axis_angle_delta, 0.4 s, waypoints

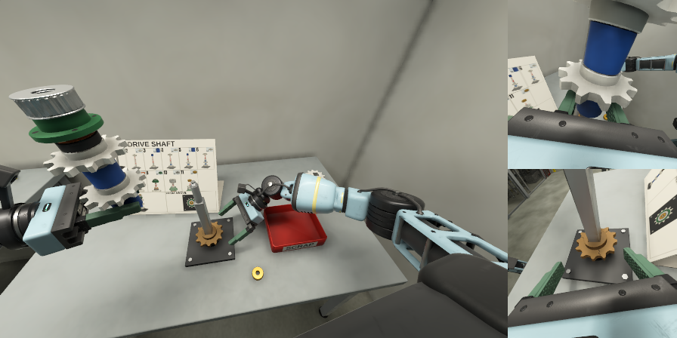R 521 -31 810, -11 83 -55, 99 13 1, 110. L 470 141 1074, 24 -96 -16, -97 -24 0, 44. Base. Head -17 40. Camera 190 -25 1334, 73 -23 -64, -29 -96 0

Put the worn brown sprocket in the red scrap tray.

right position: 1.1 0.5 0.2; rotation: 0.99 0.08 -0.15 4.5; gripper: 11.0
left position: 0.0 0.0 0.1; rotation: 0.09 -0.50 0.86 0.4; gripper: 3.4
base: 0.0 0.0 0.0
